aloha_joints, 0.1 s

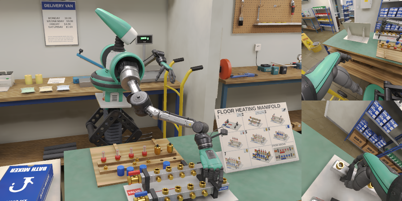R joints -8 65 35 46 34 -58 45, 223 -875 69, 2 -1 -100, -1 -100 1, 37, tips 14 11 124, 14 80 125, 6 45 63, -10 43 56, -22 41 51. L joints 45 45 -33 129 89 -76 26, 335 25 263, -38 -38 -84, -66 75 -4, 96, tips 15 12 123, 21 -106 124, 4 -106 125, -13 -107 122, -28 -104 102. Torso joints 296. Base. Camera -312 -1709 724, 29 90 -31, 95 -30 1
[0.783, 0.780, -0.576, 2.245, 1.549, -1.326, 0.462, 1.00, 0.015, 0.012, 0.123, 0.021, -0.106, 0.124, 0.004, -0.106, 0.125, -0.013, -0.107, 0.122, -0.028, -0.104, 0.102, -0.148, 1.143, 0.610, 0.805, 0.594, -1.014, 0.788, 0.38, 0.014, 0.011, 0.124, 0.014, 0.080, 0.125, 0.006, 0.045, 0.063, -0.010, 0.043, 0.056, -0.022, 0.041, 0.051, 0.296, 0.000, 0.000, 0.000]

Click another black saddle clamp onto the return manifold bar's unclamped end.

[0.794, 0.770, -0.584, 2.240, 1.542, -1.331, 0.470, 1.00, 0.015, 0.012, 0.123, 0.021, -0.106, 0.124, 0.004, -0.106, 0.125, -0.013, -0.107, 0.122, -0.028, -0.104, 0.102, -0.136, 1.146, 0.581, 0.783, 0.609, -1.005, 0.786, 0.23, 0.018, 0.045, 0.117, 0.019, 0.047, 0.117, 0.006, 0.045, 0.062, -0.010, 0.043, 0.056, -0.021, 0.041, 0.052, 0.296, 0.000, 0.000, 0.000]
